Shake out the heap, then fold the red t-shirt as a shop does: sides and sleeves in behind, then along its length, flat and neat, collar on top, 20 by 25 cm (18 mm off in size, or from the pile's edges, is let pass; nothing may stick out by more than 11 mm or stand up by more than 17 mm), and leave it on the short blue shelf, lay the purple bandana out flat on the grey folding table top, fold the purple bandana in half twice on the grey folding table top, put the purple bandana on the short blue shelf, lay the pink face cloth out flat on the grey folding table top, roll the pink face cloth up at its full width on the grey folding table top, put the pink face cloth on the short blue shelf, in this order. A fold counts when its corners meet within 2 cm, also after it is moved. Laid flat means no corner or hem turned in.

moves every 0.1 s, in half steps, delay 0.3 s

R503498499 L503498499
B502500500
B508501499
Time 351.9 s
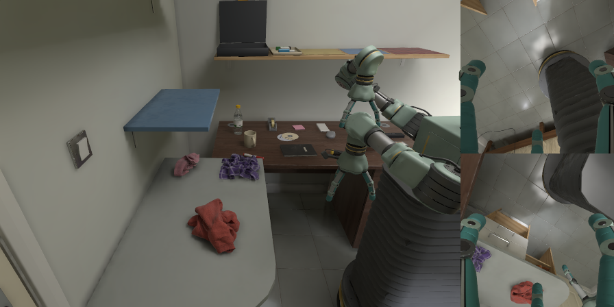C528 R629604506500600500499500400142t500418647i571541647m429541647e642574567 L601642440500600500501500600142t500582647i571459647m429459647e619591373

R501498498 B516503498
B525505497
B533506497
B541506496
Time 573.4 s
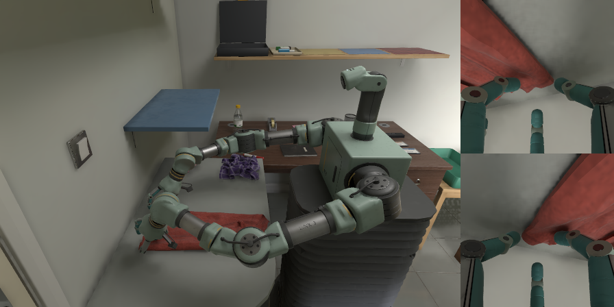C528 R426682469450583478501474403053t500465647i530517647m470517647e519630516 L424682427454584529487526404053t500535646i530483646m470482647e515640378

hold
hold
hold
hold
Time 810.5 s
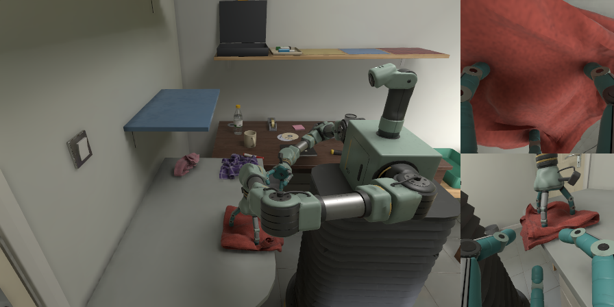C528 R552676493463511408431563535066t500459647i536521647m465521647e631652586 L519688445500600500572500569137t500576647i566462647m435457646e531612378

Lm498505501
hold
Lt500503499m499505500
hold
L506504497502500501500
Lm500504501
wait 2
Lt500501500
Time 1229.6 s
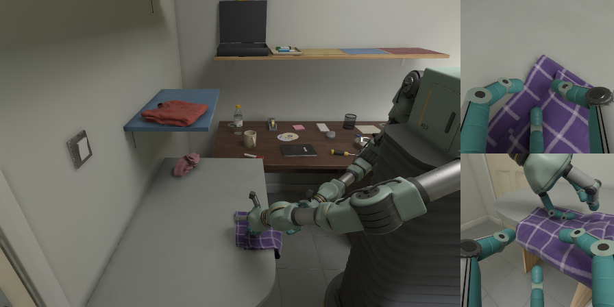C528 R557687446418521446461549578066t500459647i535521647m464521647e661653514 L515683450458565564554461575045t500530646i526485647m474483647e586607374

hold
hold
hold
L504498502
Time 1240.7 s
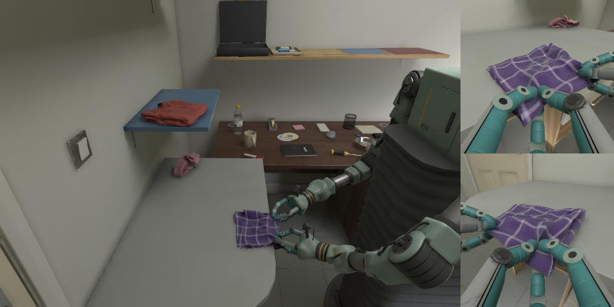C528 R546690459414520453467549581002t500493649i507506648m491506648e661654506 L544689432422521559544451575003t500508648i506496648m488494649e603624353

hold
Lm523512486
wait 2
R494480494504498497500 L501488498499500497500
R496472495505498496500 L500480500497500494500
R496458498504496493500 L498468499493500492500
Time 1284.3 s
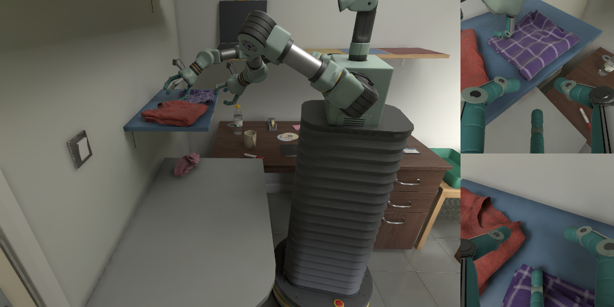C528 R432590569426562474500539592081t500452647i542524646m458524647e546548593 L494590556442556559542458581053t500535647i529482646m470483647e523518462

L484490475517522511500
Rm495502500 L479490480518522510500
L476490482518524510500
Rm495502501 L473490483518524510500
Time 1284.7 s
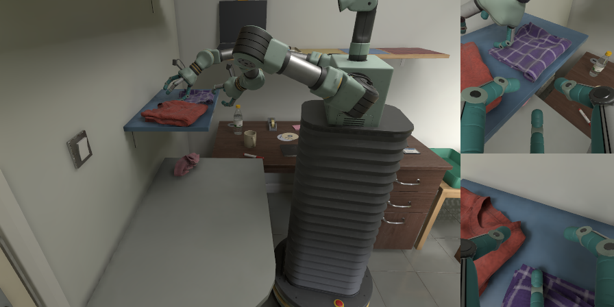C528 R432590569426562474500539592081t500452647i542524646m458524646e546548593 L493588551446547570554456572053t500535647i529482646m470483647e519527447

L470490484517522511500
L474490486515518510500
L481494489511514508500
L489496494
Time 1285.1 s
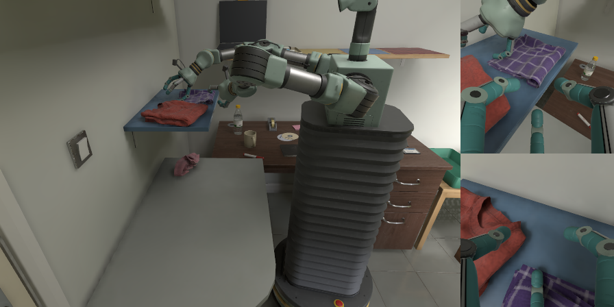C528 R431590569426562474500539592081t500452647i542524646m457525646e546548593 L488586548455536582567452557053t500535647i529482646m470482647e516537435

hold
hold
hold
Rm496501501
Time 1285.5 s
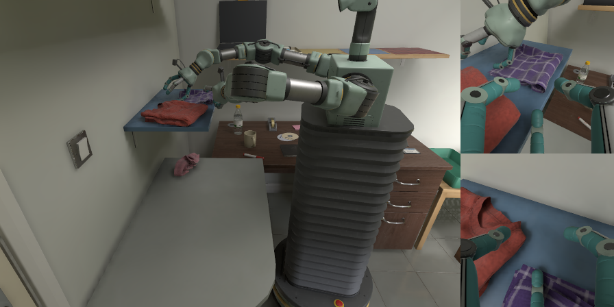C528 R431590569426562474500539592081t500452647i542524646m457525646e546548593 L484585546461528588574452548053t500535647i529482646m470482647e516546428

hold
L504498502
L503498504
hold
Rm496501500
hold
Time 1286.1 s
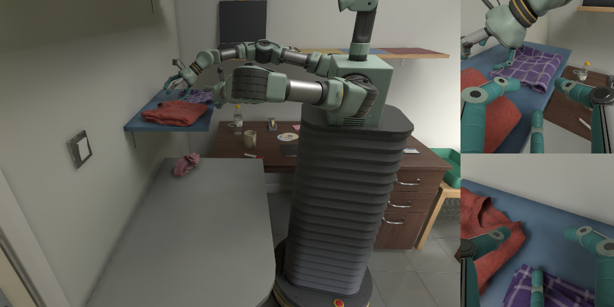C528 R432590569426562474500539592081t500452647i542524646m458525647e546548593 L484585546461527588574452547053t500535647i529482646m470482647e516546428

hold
R505500498t500502499i498499500m501499499 L500496504498498499500t500495500i497503500m504502500
R505498498t500506499i492495499m507496499 L497494510496496498500
R505494498t500502500i498499500m502499500 L492490519493490496500t500495500i497502500m504502500
R506490501t500507499i492495499m508495499 L491488525489488494500t500496500i496502500m504503500
R506486501t500499500i502501500m499501500 L489486528488484493500t500497500m504502500
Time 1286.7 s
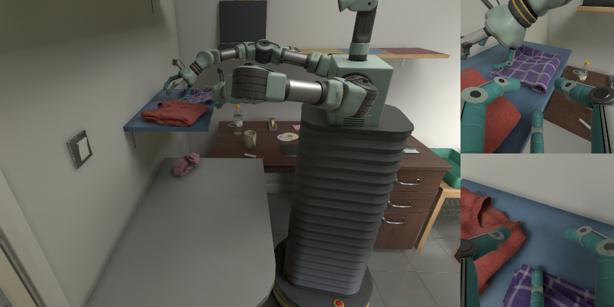C528 R432590569426562474501539592080t500452647i541524646m458524647e546548593 L484585547461527588574452547052t500534646i529483646m471483646e516546428

R508486502 L489488528486484492500m502502500
R507486499t500497501i504502501 L486490526486482492500t500494498i493504498m507504497
R507488499 L484490525486482492500t500499500i499501500m502501500
R505490498 L483492523488482493500t500496499i495503498m506503498
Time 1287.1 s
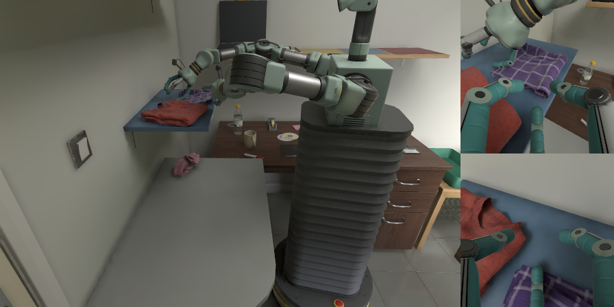C528 R431590569426562474501539592067t500458646i535520646m464521646e546548593 L482584550457533584569452554040t500527646i525486646m476486646e516538435

R505492498 L482492520488484493500t500502501i502499501m497498501
L481496519487484491500t500502501
R507494499502496501500 L480496516487484491500
R508494502501494503500 L477498517488484489500
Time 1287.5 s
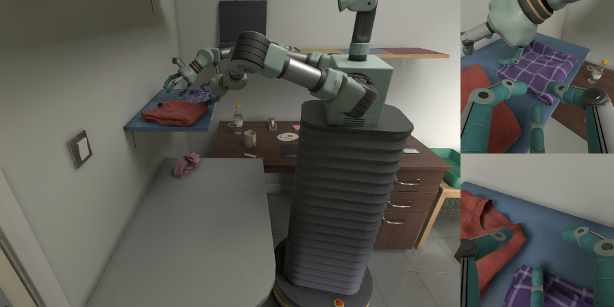C528 R432588569426562474500539592074t500455647i539522647m461523646e546547593 L479583554451541577561454564032t500524646i521488645m480488645e518527446

R509496505499492502500 L476498514488486489500
R510498508499492502500 L474500515486486488500
R510498508500490500500 L472500514486486488500e537462586
R510498510500490500500 L473504512486486488500e541470593
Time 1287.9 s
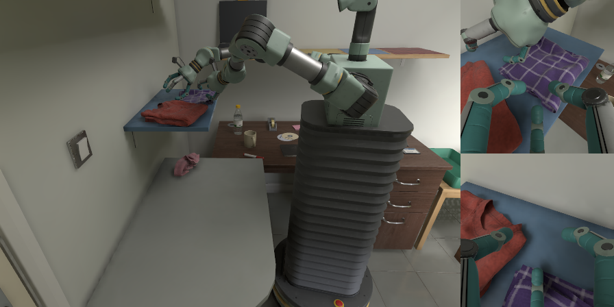C528 R431588569426562473499539592074t500455647i539522647m461523646e546547594 L475583557446549568552456573036t500526647i523487646m477487646e523519457

R510496510500490500500 L471502511488486489500e539478592
R509496509500492500500 L472500510489486492500e529490580
R510496508499492502500 L475498509490486492500e517504561
R510498508499492502500 L484508516491488491500e477540522
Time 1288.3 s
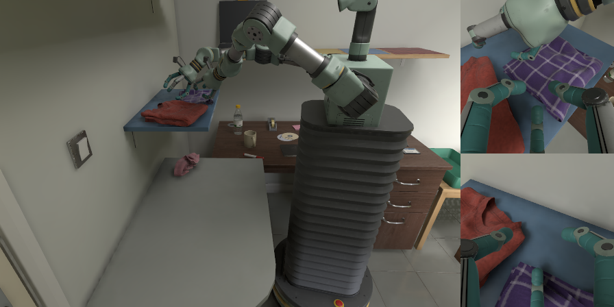C528 R432588571428562469494539592074t500455647i539522647m461523646e546549595 L470584560445558560543458580037t500526647i523487646m477487646e529511470

R510500508500492500500 L487514516490488490500e436584476
R508498507500492500500 L484518505490490490500e413612450
R504500505 L474522493e423608453
R504504502 L474526490e447588476
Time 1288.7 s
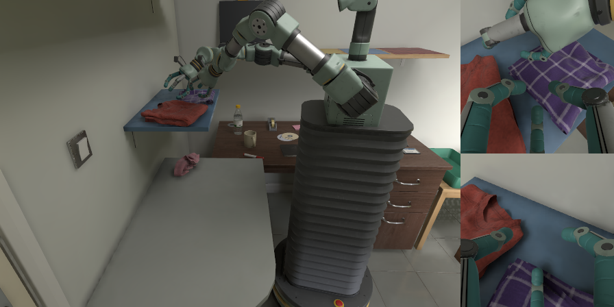C528 R433588573429561465489540591074t500455647i539522647m461523646e546551596 L464585562444565552535462586037t500526647i523487646m477487646e533510480

R505504503502500501500 L483526498e467564493
R510502503 L495518502
hold
L504502500
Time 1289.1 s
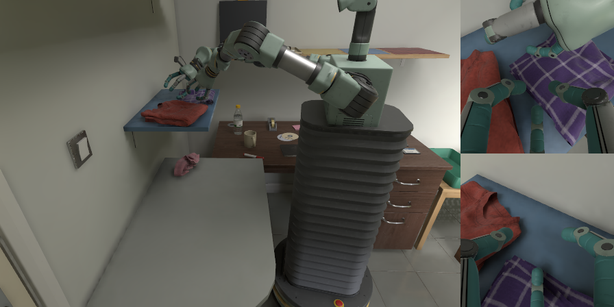C528 R432588574431561462486540591074t500455647i539522647m461523646e545553594 L461589563445570546529464589037t500526647i523487646m477487646e521526474

hold
hold
hold
L502498496
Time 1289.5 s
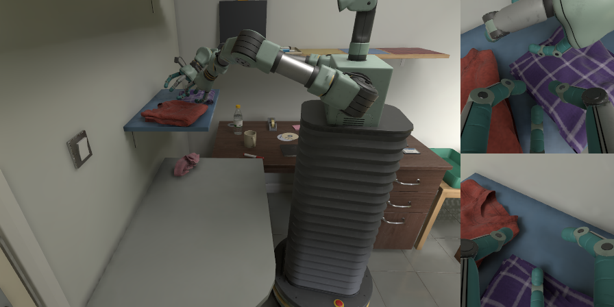C528 R432589575430561463486539591074t500455647i539522647m461523646e545553595 L459592563445569546529464589037t500526647i523487646m477487646e519530473

hold
hold
R511496497
hold
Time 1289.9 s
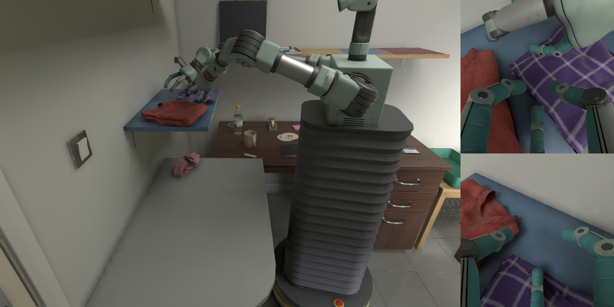C528 R432589575430561463486539591074t500455647i539522647m461523646e545553595 L459592563445569546529464589037t500526647i523487646m477487646e519530473

hold
R508498498
hold
hold
L505504498
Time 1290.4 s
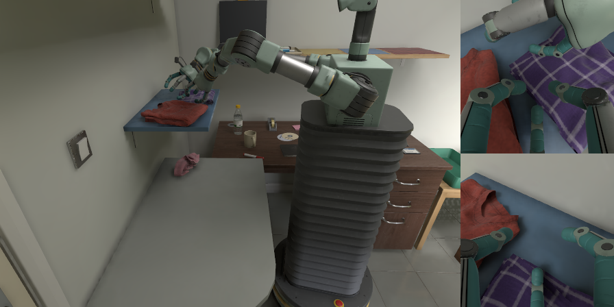C528 R433589575430561463486539591074t500455647i539522647m461523646e546553595 L459592563445569546529464589037t500526647i523487646m477487646e519530473

L508508498
L510514499
L507512499
L507510504
L505504507
L505500512
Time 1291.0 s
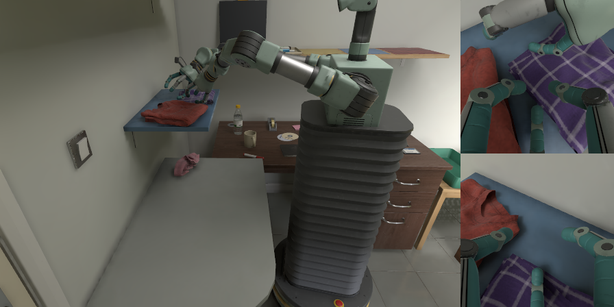C528 R433589575430561463486539591074t500455647i539522647m461523646e546553595 L460593563445569546529464589037t500526647i523487646m477487646e519530473

L505498512
L506498510
hold
hold
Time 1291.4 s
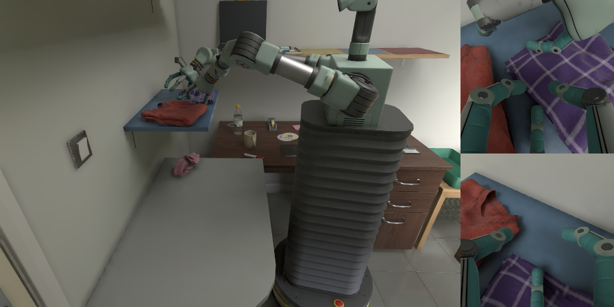C528 R433589575430561463486539591074t500455647i539522647m461523646e546553595 L460595564445569546529464589037t500526647i523487646m477487646e519531474

hold
hold
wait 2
L503498495
hold
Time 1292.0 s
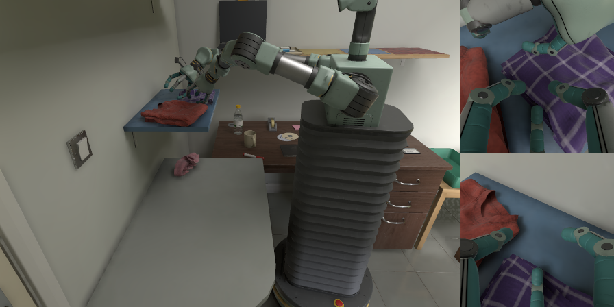C528 R433589575430561463486539591074t500455647i539522647m461523646e546553595 L460595566445569546529464589037t500526647i523487646m477487646e519532476

hold
L505496496
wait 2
L504498497
hold
L504500497
L504500497
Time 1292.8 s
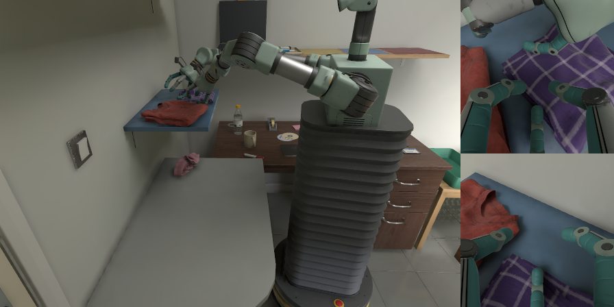C528 R433589575430561463486539591074t500455647i539522647m461523646e546553595 L461595566445569546529464589037t500526647i523487646m477487646e519532476

L504502497
hold
L504502497m500500501
hold
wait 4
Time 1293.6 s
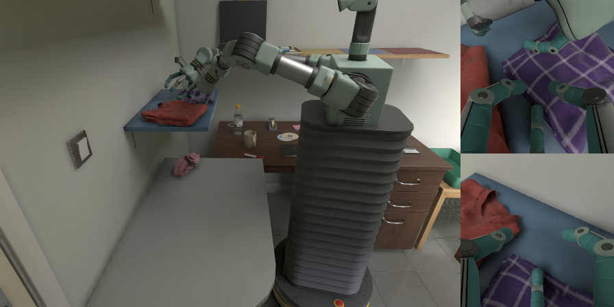C528 R433589575430561463486539591074t500455647i539522647m461523646e546553595 L461595566445569546529464589036t500526647i523487646m478487646e519532476

R504496489 Lm498499501
R502496480
R499496472
R497496471 Lm497499500
R499498472
R500502475
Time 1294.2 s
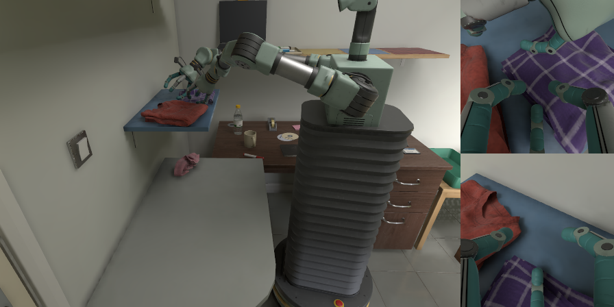C528 R432589574430561463486539591074t500455647i539522647m461523646e545553594 L461595566445570546529464589036t500526647i523487646m478487647e519532476

R504504484
R507506492 Lm497499501
R509504496 Lm496498501
hold
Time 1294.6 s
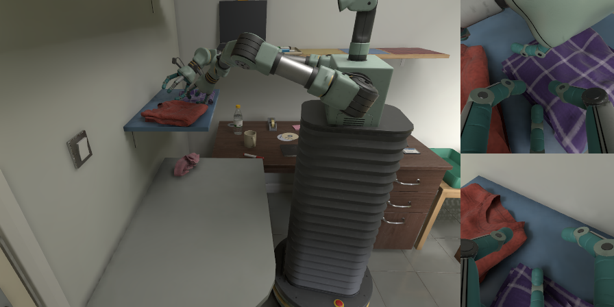C528 R431589570430561463486539591074t500455647i539522647m461523646e544554590 L461595566445570546529464589036t500526647i523487646m478487646e519532476

hold
hold
hold
R508498498
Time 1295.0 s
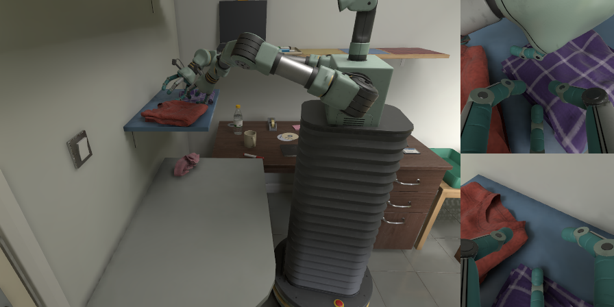C528 R431590569430561463486539591074t500455647i539522647m461523646e543554590 L461595566445570546529464589036t500526647i523487646m478487646e519532476

R507500499
R507502499 Lm496498501
R508502498
Lm495498502
R509500496
R508500498
hold
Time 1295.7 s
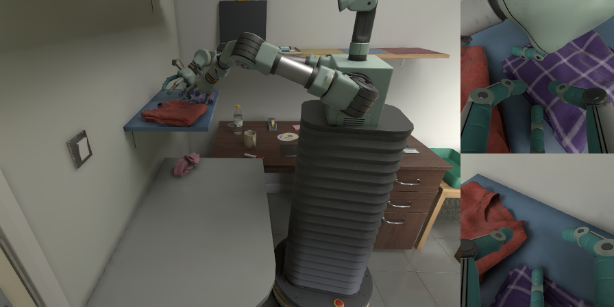C528 R431591569430561463486539591074t500455647i539522647m461523646e543555590 L461595566445569546529464589036t500526647i523487646m478487646e519532476

Rm499500501
R509498496
R510498494
R513498493 Lm496498500
R513500493m498500500
R513498493 L503500499
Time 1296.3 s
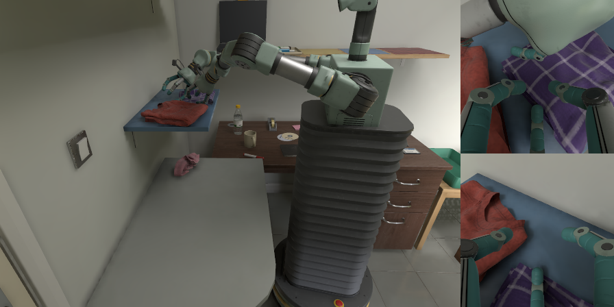C528 R431591569430561463486539591074t500455647i539522647m462522647e543555590 L461595566445569546529464589036t500526647i523487646m477487647e519532476

R513498493
R514498492
R514498492m497500500
R513498493 Lm496498501
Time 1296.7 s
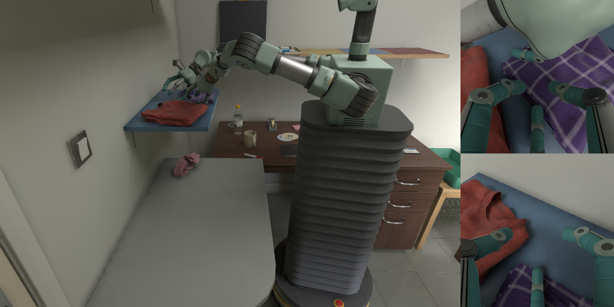C528 R432591569430561463486539591073t500455647i539522647m462522647e544554593 L461595566445569546529464589036t500526647i523487646m477487646e519532476

R513498493m496501499
hold
hold
R506498497
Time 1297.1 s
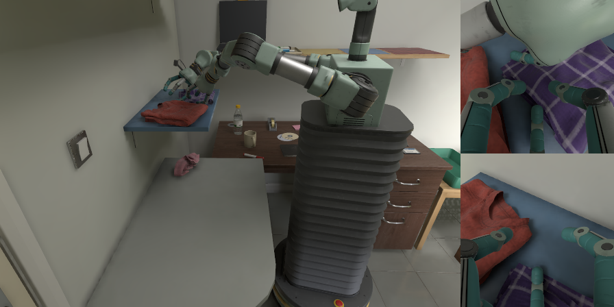C528 R433591568430561463486539591073t500455647i539522647m462522647e545553595 L461595566445569546529464589036t500526647i523487646m477487646e519532476

Rm496501500
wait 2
R506490497t500497500i503502500m492504501 L504490493t500509500i507496500m488494501
R506482497 L504482489502500501500m487493501
R508474498t500497500m492504500 L511468481504504505500m486493501
R507472499m495503500 L517460477506508510500t500502500m490494500
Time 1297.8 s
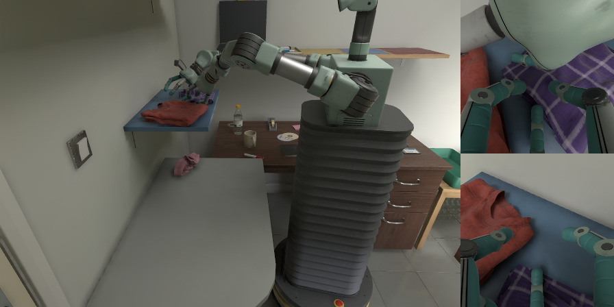C528 R434591568430561463486539591074t500455647i539522647m461522646e546552596 L461595566445569546529464589036t500526647i523487646m477487646e519532476

R509472500m500501500 L528456474507512517500m494496500
R511478501m504499500 L535460474507516520500m504501500
R512484500498500499500m504498500 L536470476508520518500m507503500
R512490500 L534480480508522515500
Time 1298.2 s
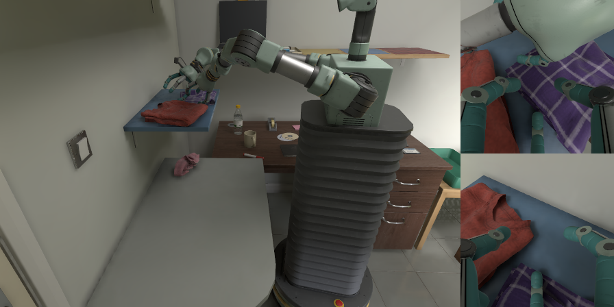C528 R434588568430561463486539591084t500452647i542524647m453526647e546550596 L462590563444567549533463587058t500535647i529483646m463479647e519529472

L531490481508522515500m504502499
R511496497497498501500 L531494481508522515500
R511496497 L531494481508522515500
R514496496496498500500 L534492480507524513500
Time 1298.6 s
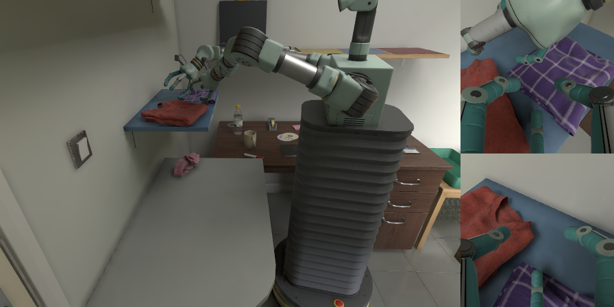C528 R435585568431561462486540591082t500451647i542524647m457525647e547549596 L467586560443558558546464581054t500535647i530483646m468481647e518527462

R515494497m501500500 L536494481507524513500
R515494497496498498500 L535494478508524514500e495526451
R515494497 L534496480508522515500e497522455
R513496498498498499500 L532498479508522515500e500516459
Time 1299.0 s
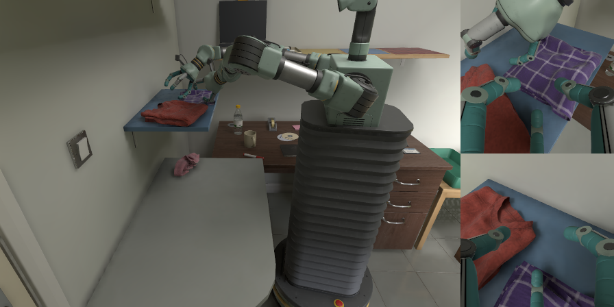C528 R435585568431561461485541590082t500451647i542524647m457525647e547549598 L471585557446552566557465574053t500535647i530483646m470482646e516532452

R513494498497500501500 L532498479506524515500e500516459
R513494498496500500500 L530500478507524513500e500520459
R514494496496498498500 L530502475507524513500e500526454
R514494496 L530506475508524514500e500530459
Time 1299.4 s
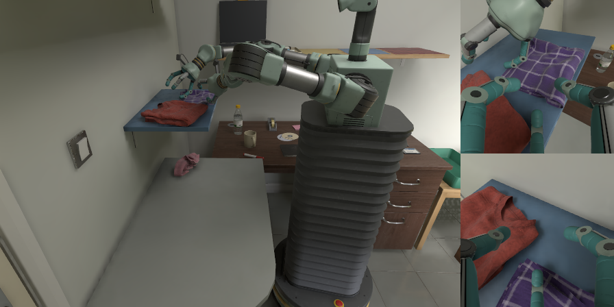C528 R437585568432561459485543589081t500451647i542524647m458525647e548549599 L477584554452544576571468563053t500535647i530483646m470482646e516535444

R512492495498498499500 L529506472508524514500e501534453
R512490495 L527508471509522512500e501538457
R511492497498500499500 L524506477506520510500
R510494499498498499500 L519506481505516507500
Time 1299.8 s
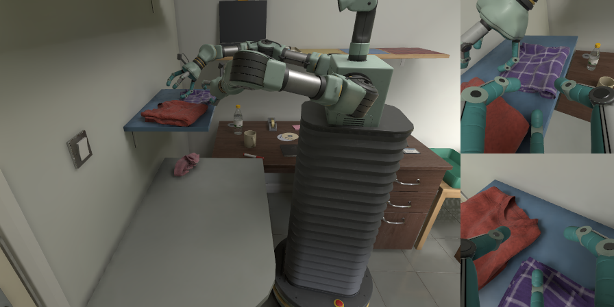C528 R438584567433560457484545588081t500451647i542524647m458525647e549548601 L482584551459538583580471552053t500535647i530483646m470482646e516538436

hold
L507500495
hold
hold
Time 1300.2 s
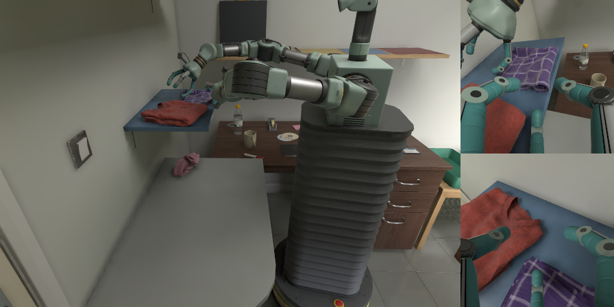C528 R439583567433560456484546588081t500451647i542524647m458525647e550548601 L486586546468531589588474540053t500535647i530483646m470482646e516543428

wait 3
R504498500 L503496504
R504498502
hold
hold
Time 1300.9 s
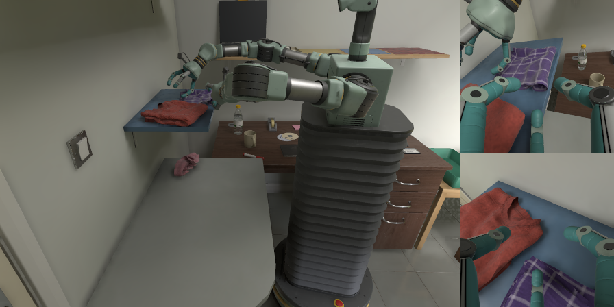C528 R439583567433560456484546587081t500451647i542524647m458525647e549548601 L486586546469531590588475540053t500535647i530483646m470482646e516545427

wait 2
R508496502500502500500 L504498502 B500500501
R510496508 L505498507500502500500 B500500503
R513496518500504500500 L508498515500504500500 B500500506
R517498527500504500500 L511496522500506500500 B501500510
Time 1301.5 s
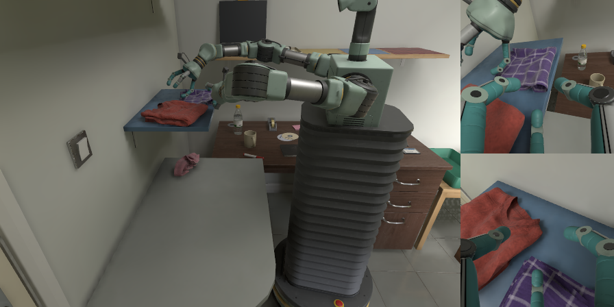C528 R439584567433560456484546587081t500451647i542524647m458525647e549548601 L486586546469531590588475540053t500535647i530483646m470482646e516545428

R522498539500506500500 L513496530500506500500 B501500514
R524498547500508500500 L515496535500508500500 B501500517
R527496556500510500500 L518498542500508500500 B501500519
R531496560500510500500 L521498545501510503500 B501500521
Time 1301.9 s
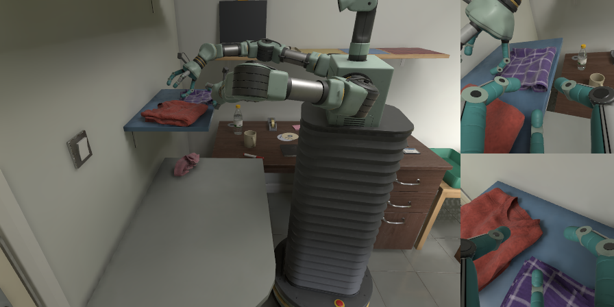C528 R439583567433560456484546587081t500451647i542524647m458525647e549548602 L486586546469531590588475539053t500535647i530483646m470482646e517545428

R533496566500510500500 L522498551501510503500 B501500523
R533498568500510500500 L521498553500512500500 B501500524
R534496571500512500500 L523496554500512500500 B501500524
R532496570500512500500 L521496553500512500500 B501501523
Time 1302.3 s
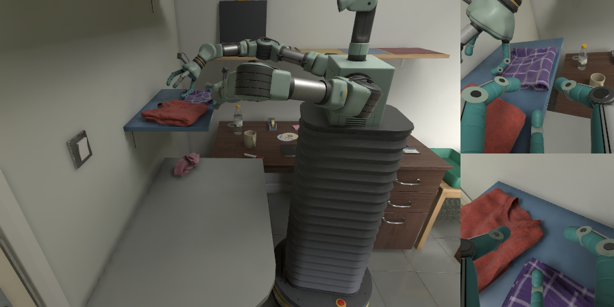C528 R438583566433560456484546587081t500451647i542524647m458525647e548546606 L486586546468531590588475540053t500535647i530483646m470482646e519544428

R533496568500512500500 L522498551500510500500 B501501523
R530498562502510501500 L520498547500510500500 B501500521
R528498557502508501500 L518498542500508500500 B501500520
R524498552500508500500 L516496538500508500500 B501500517
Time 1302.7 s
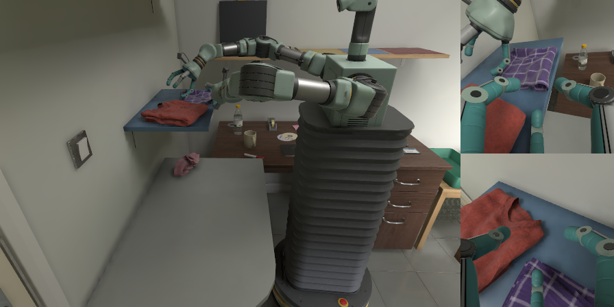C528 R439583566433560456484546587081t500451647i542524647m458525647e547544610 L486586546468531590588475540053t500535647i530483646m470482646e521545428

R522496544500506500500e516496520 L514496533500508500500 B501500514
R517496532500506500500 L511498522 B501500511
R515496522 L509498516502504501500 B501500507
R510498510 B500500504
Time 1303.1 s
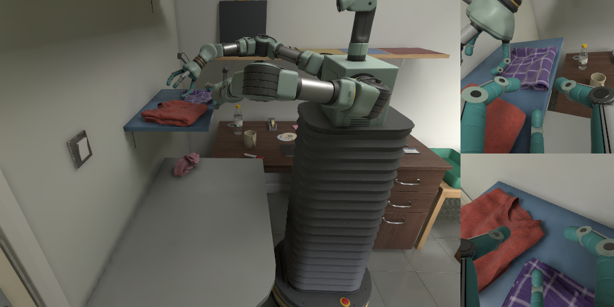C528 R439584566433560456483546587081t500451647i542524647m458525647e546543613 L486586546468531590588475540053t500535647i530483646m470482646e523545429

hold
L504496500
hold
hold
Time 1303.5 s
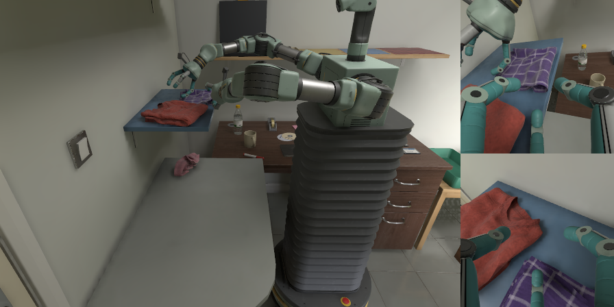C528 R439584567433560456484546587081t500451647i542524647m458525647e546542614 L486586546469531590588475539053t500535647i530483646m470482646e524546429

hold
R503498495 L502496501497502501500t500502500i502499500m499500500
R503496490 L503496506496506500500t500504500i504497500m496498500
R500496487498498499500 L502496513493510501500
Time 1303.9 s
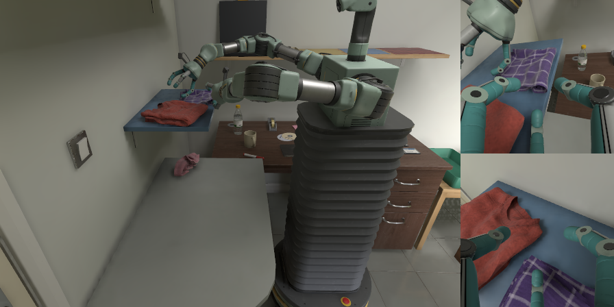C528 R439584567433560456484546587081t500451647i542524647m458525647e547542614 L486586547469530590588475539053t500535647i530483646m470482646e524546429

R501496482 L502496517490512501500
R499500481496496498500 L500496521487512502500
R499500481497496496500 L500496521486512501500
R499502481497496496500 L500498521486514501500
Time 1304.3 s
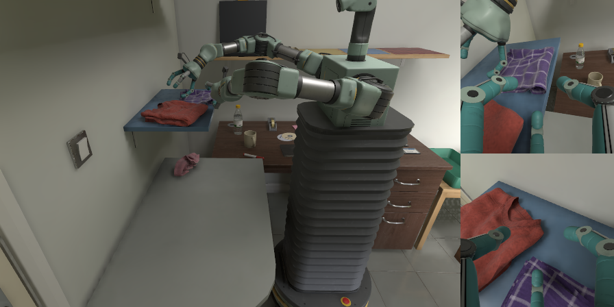C528 R439583566434560455483546587081t500451647i542524647m458525647e546542614 L486586548472533590590476537061t500538647i533481646m467481646e524544431

R499500481496496498500 L500498521486514501500
R500500479 L498498520486514501500
R500502479498496499500 L499498522486514501500
R500502479498496499500 L498502524486514501500e499492552
